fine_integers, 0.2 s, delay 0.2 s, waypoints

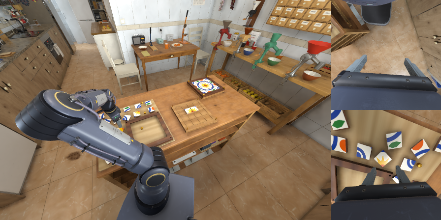R 375 -435 88, 0 0 -100, 84 -54 0, 56. L 406 184 323, 0 0 -100, 0 100 0, 110. Base. Head -79 47. Camera -12 -78 667, 13 -67 -73, -98 -20 0
37467,-43472,8787,-27526,-15091,37,5585,40569,18409,32324,-1,-31401,-9,11000,0,0,0,-13731,8197

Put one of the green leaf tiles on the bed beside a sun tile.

42408,-40637,7810,-27147,-15766,-1,5585,40559,18351,32335,0,-31406,3,11000,48,76,8,-13727,8198
